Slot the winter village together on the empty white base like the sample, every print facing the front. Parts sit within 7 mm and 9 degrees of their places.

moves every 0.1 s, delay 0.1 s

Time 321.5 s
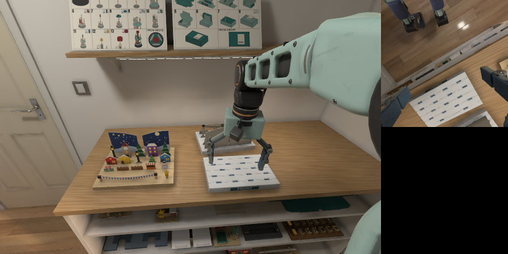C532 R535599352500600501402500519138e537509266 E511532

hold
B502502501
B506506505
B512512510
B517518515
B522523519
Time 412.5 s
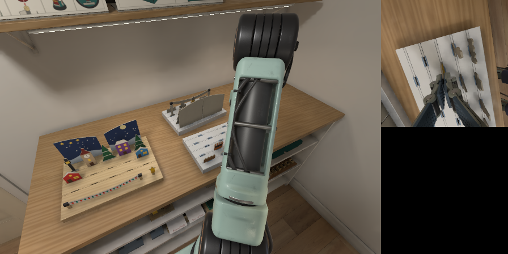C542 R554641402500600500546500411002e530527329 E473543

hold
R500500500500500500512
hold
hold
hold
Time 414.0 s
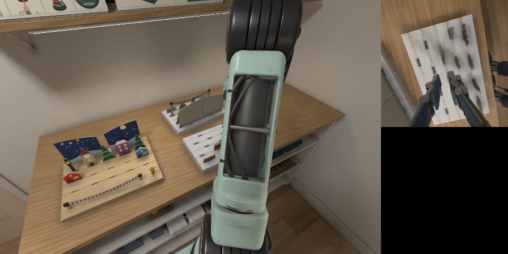C542 R543629397500600500546500411018e525520322 E473543

R448501481
R448500480
R447500480
R447500481
R447500481
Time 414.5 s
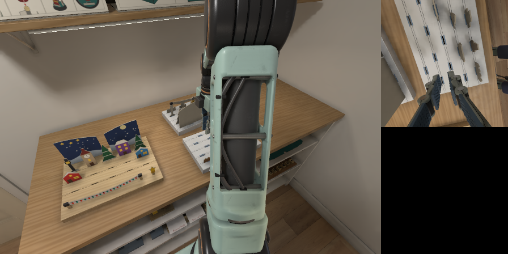C542 R515629387501600500546500411018e515515312 E473543

R448500481500501501500
R448501481
R447500480
R447500481
R447500481
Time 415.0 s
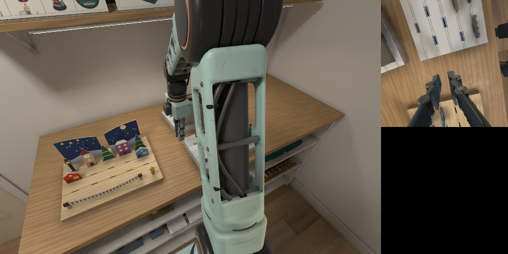C542 R486629377500600501545501411018e508512306 E473543

R447501481
R447501480500501501500
R447500480
R448500481
R447501481
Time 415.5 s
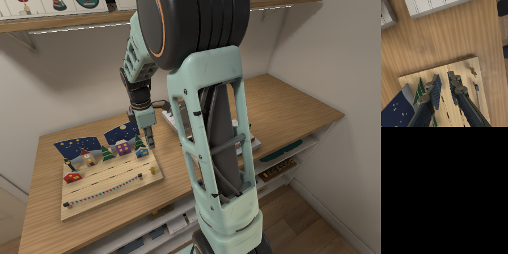C542 R454630365499600501545501410018e498513304 E473543

R447501481
R448500481500500500500e476508500
R448500481e474509499
R446501480
R447501482
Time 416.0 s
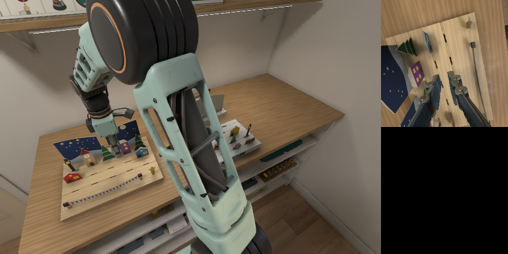C542 R426630355500600501544501410018e484518304 E473543

R448500481
R447500480
R447500481
R451501483
R457502485
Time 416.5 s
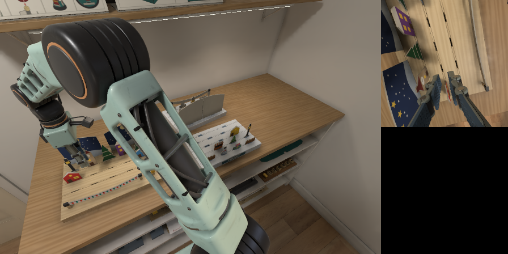C542 R400630345500600501544500410018e472525305 E473543

R465504487
R475507491
R487509495
R495507498
R498504499
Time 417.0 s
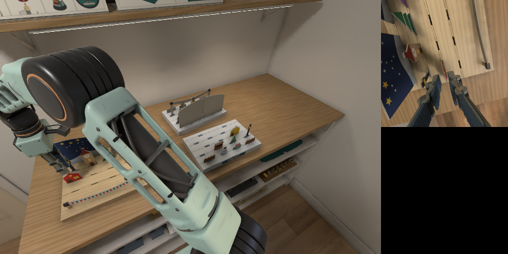C542 R386633340500600501544501410018e461533305 E473543

R500501500
hold
hold
hold
R500504500
R499509501
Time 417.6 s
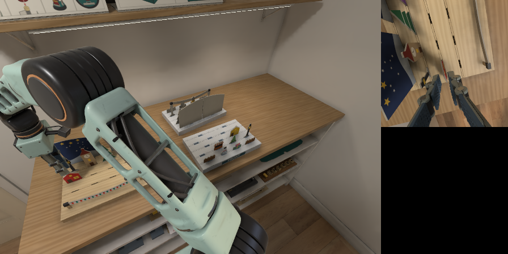C542 R386634340499600501544501410018e461533305 E473543

R499515501
R500519500
R501517500
R500511500
R500506500
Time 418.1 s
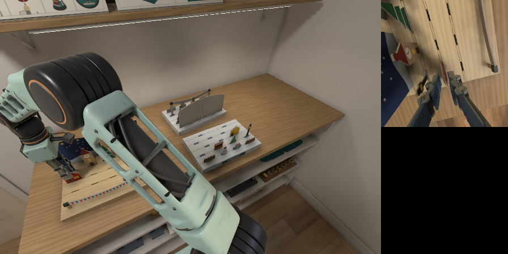C542 R386642340499600500544501410018e459536306 E473543

R500503500
hold
R500501500
R500500500500500500482
R500500500
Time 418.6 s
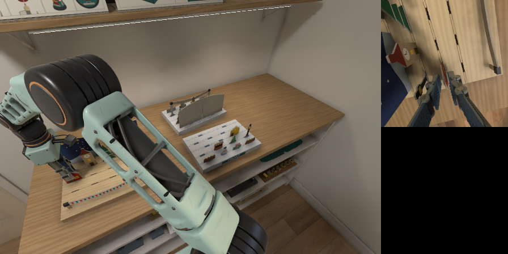C542 R386643340499600501544501410018e459536307 E473543

hold
hold
hold
hold
R500499500
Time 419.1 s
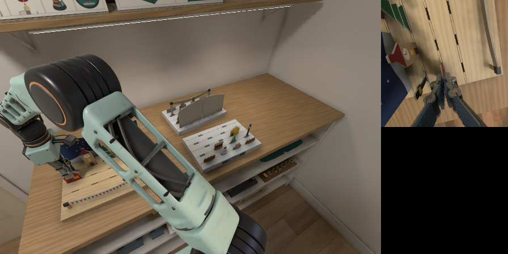C542 R386643340499600501544501410002e459536307 E473543

R500495500
R500490500
R500483500
R502477500
R510480503
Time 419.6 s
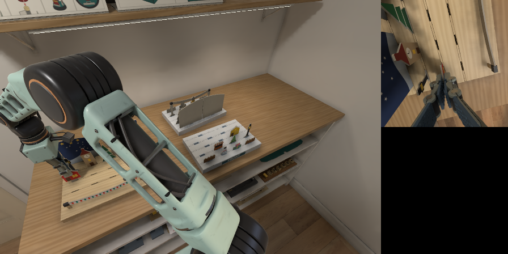C542 R386639340499600501544501410002e460535306 E473543

R519487507
R530494511
R538497513
R545499515
R550499517
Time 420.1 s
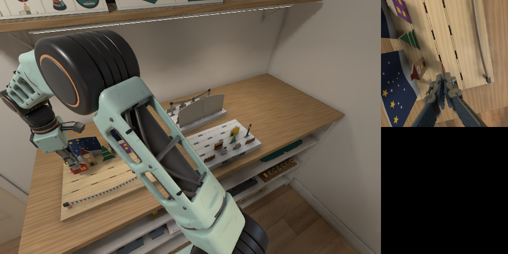C542 R398632345499600501544501410002e469527306 E473543

R552500518
R550499517
R551499518
R551499518
R550500517
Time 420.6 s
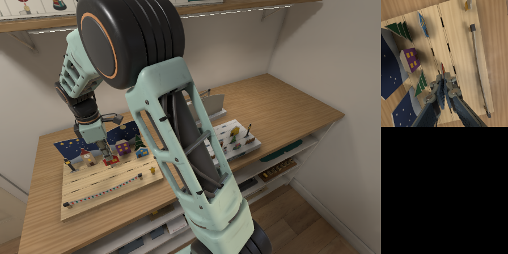C542 R428632355499600501545501410002e488517305 E473543

R550500517e520491496
R551499518e519493496
R551499518e519494497
R550499518e518495499
R550499517500499500500e517496500
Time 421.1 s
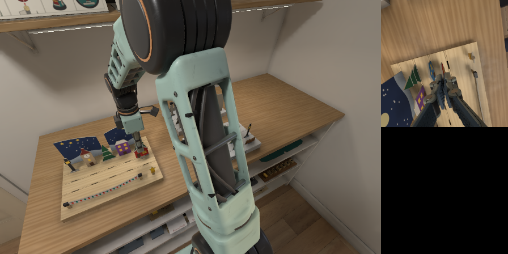C542 R453632364499600501545501410002e497513304 E473543

R550499517
R552500518500500499500
R550500517
R550500517500499499500
R551499518500499499500
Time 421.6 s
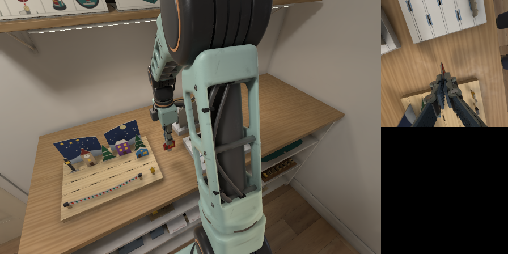C542 R480631373499600500545501411002e506512305 E473543

R550499518
R552499518
R551499518
R550500517
R550500518
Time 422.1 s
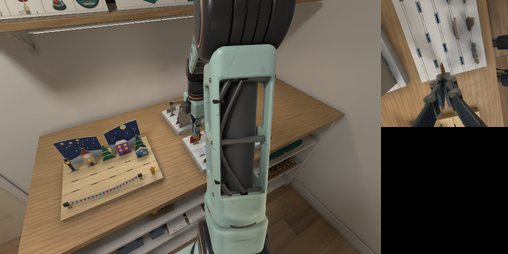C542 R511631384500600500546500411002e515514310 E473543

R547500517
R543500515
R535502512
R527505509
R516508506
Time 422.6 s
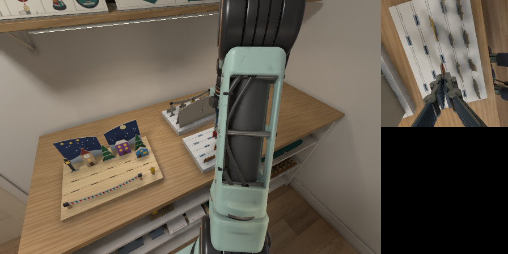C542 R532631391500600500546500411002e521517316 E473543

R508508503
R503505501
hold
hold
R499500500
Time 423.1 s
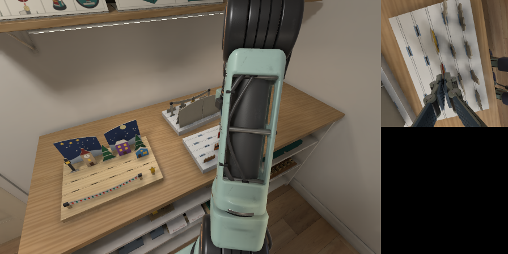C542 R537634393500600500546500411002e523518319 E473543

hold
R499501500
R499503500
R499505500
R500506501
R500508500
